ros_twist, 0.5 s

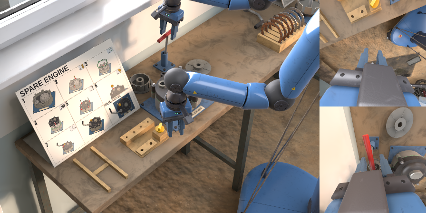R 638 -211 181, 9 -3 -100, -93 34 -10, 41. L 490 291 162, -1 1 -100, -88 -48 0, 28. Base. Camera 245 1430 1402, 18 -70 -70, -97 -25 0

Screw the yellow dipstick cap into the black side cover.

right_twist: {linear: {x: -0.131, y: -0.092, z: 0.043}, angular: {x: 0.01, y: 0.06, z: 0.23}}
right_gripper: {position: 0.041}
left_twist: {linear: {x: 0.134, y: -0.177, z: -0.099}, angular: {x: 0.00, y: -0.01, z: -0.69}}
left_gripper: {position: 0.028}
cmd_vel: {linear: {x: 0.000, y: 0.000}, angular: {z: 0.000}}
